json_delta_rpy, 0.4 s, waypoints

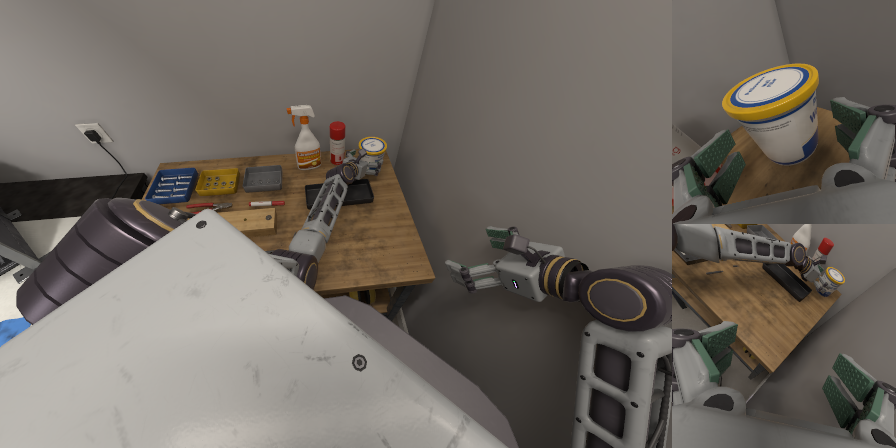R 464 -17 253, 31 67 -68, 95 -28 15, 112. L 795 452 63, 94 11 -33, 12 -99 0, 112. Camera 84 47 699, 47 38 -80, 62 -78 0

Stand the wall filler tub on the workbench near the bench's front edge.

{"right": {"position": {"x": 0.3, "y": 0.4, "z": -0.1}, "rotation": {"roll": 0.0, "pitch": 0.1, "yaw": 0.0}}, "left": {"position": {"x": 37.5, "y": 5.6, "z": -8.6}, "rotation": {"roll": 0.1, "pitch": 0.2, "yaw": 0.0}}}
